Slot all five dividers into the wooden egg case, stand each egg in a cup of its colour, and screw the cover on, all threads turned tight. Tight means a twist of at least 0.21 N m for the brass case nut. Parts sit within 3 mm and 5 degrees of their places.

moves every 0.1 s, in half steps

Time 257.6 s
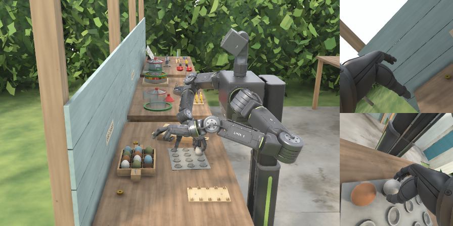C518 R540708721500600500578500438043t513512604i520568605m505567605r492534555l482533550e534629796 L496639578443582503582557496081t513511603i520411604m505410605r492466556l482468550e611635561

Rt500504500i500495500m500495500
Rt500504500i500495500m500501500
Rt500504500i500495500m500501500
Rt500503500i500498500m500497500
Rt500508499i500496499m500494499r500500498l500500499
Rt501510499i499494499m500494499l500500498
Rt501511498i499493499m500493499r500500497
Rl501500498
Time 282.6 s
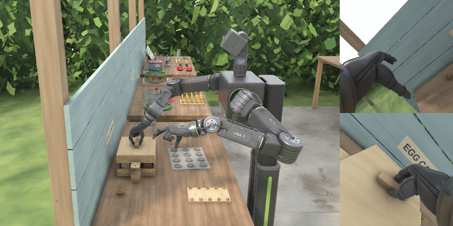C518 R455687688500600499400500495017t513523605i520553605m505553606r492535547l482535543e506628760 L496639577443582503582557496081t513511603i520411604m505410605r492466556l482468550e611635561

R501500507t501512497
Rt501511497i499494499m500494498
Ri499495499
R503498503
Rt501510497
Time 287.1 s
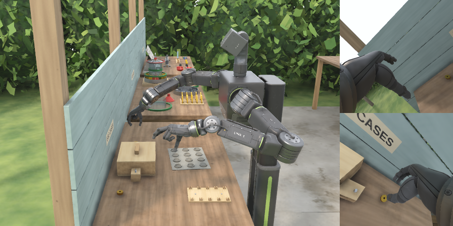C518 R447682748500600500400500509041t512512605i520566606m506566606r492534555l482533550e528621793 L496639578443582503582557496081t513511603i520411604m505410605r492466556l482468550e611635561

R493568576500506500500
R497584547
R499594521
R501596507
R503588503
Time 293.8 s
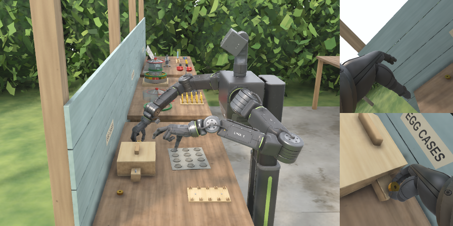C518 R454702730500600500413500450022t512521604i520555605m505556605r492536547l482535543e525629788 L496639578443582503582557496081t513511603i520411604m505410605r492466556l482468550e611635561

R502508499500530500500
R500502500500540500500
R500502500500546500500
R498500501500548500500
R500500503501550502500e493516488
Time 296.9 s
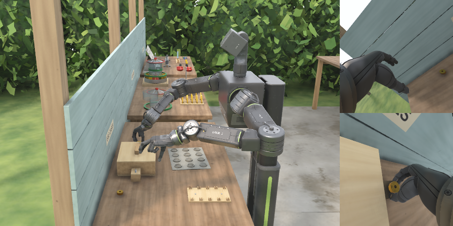C518 R454703730500600500421500562030t510517604i519559604m505560606r492536547l482535543e514633774 L479656582456590502590543503071t513502605i520420606m505417605r492466555l482467550e589622553

Ri500499501e500500500 L404604550503488472500i500503500m500504500e314416503
L406604556503488472500t500498500i500503500m500504500e316450522
L410608567503488472500t500497500i500504500m500504500e320480540
L413608574504488473500m500505500
L417608579503488472500t500495500i500503500m500505500
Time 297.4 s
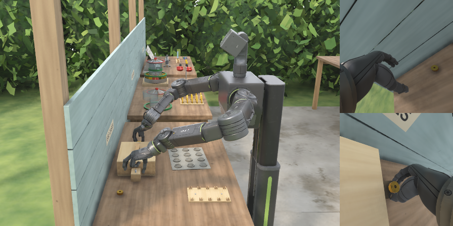C518 R454703730500600500421500562030t510517604i519559605m505560606r492536547l482535543e514633774 L462677592475597501596525511062t513498605i520425606m505423606r492466555l482467550e555611556

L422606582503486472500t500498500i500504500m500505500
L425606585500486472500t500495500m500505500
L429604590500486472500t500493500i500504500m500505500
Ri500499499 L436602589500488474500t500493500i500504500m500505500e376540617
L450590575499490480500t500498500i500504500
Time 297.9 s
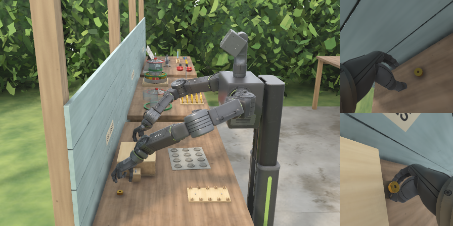C518 R454703730500600500421500562030t510517604i520559605m505560606r492536547l482535543e514633774 L447698607494600500598506520047t513491605i519430606m505431606r492466555l482467550e527616574

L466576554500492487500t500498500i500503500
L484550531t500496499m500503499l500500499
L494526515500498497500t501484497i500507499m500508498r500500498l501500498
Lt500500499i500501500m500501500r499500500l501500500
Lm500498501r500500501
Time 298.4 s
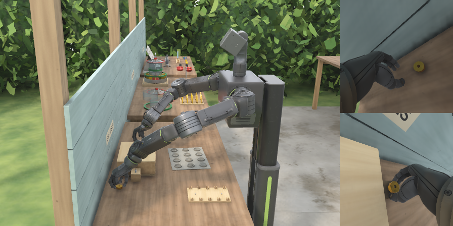C518 R454703730500600500421500562030t510517604i520559605m505560606r492536547l482535543e514633774 L443707614500600500597500523032t513481604i519436605m505437604r492466555l482467549e519622584

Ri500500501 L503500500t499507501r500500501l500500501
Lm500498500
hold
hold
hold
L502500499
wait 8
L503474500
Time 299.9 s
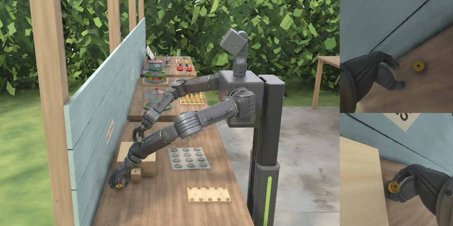C518 R454703730500600500421500562030t510517604i520559606m505560606r492536547l482535543e514633774 L443708614500600500597500523041t513488604i519434606m505434605r492466556l482467550e519622584

L502454509
L493462539
L487486573e469498547
L486516577
Ri500499499 L488532561
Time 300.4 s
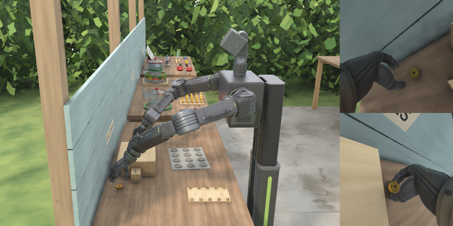C518 R454703730500600500421500562030t510517604i520559606m505560606r492536547l482535543e514633774 L441704622500600500597500523041t513488604i519434606m505434605r492466556l482467550e516620588

L495528538
L500516518501500502500
hold
hold
hold
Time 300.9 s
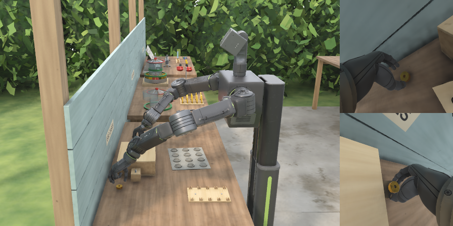C518 R454703730500600500421500562030t510517604i520559605m505560606r492536547l482535543e514633774 L440708626500600500597500523041t513488604i519434606m505434605r492466556l482467550e514623592

L501516502
L501532502t500497500i500503500m500503500
L503544500t500494500i500505500m500505500
L502544499i500506500m500505500
L502532499t500495500i500506500m500505500
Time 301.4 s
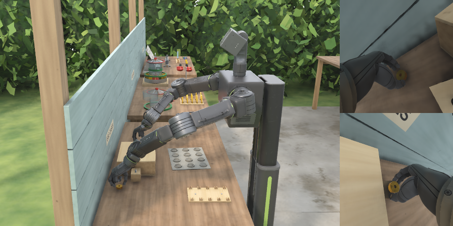C518 R454703730500600500421500562030t510517604i520559605m505560606r492536547l482535543e514633774 L440713626500600500597500523033t513483604i519438606m505438605r492466556l482467550e514627594

Lt500496500i500506500m500505500
Lt500496500i500506500m500505500
Lt500496500i500506500m500505500
Lt500499500i500502500m500501500
Lt501491498i500504499m500503499r500500499l500500499
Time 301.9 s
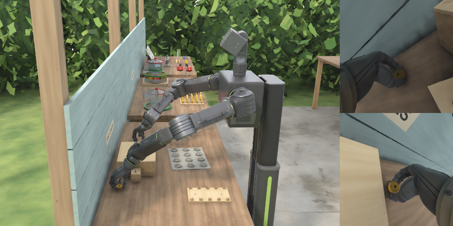C518 R454703730500600500421500562030t510517604i520559605m505560606r492536547l482535543e514633774 L440716626500600500597500523025t513481605i520444606m505443606r492466556l482467550e514629595

Lt501484496i499507498m500505498r500500497l500500498
Lt502481494i499509497m500507497l501500498
Lm500508497l501500498
Lt502481495i499511497m499510497r500500498l501499498
L503494500r500500498
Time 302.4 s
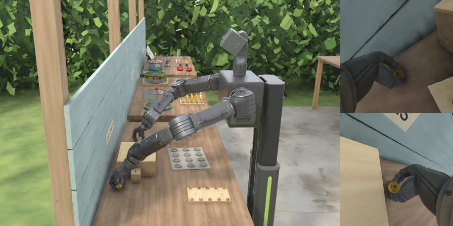C518 R454703730500600500421500562030t510517604i520559605m505560606r492536547l482535543e514633774 L440716626500600500597500523023t513479604i520445606m505443605r492466552l483467547e514629595

L503474500r500500498l500500498
L503450500e497464490
L503426500t502483495i498509497m500507497r500500498l500500498
L503410500t502486497i498508498m501506498r500500498
L504400499t502484496m501507497r500500498l500499498
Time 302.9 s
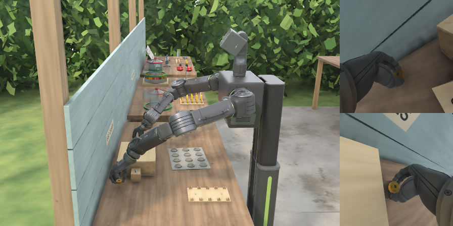C518 R454703730500600500421500562030t510517604i520559605m505560606r492536547l482535543e514633774 L440707626500600500597500523023t513480605i520445606m505444605r492467550l482467545e514622592

L503398500t502482495i498509497r500499498
L505396503500498500500t502480494i498510496m500508496
L513398513499494498500l500499499e507440489
L531408531499486498500i499510497m499508497r500499499e503442497
L551424556499476498500
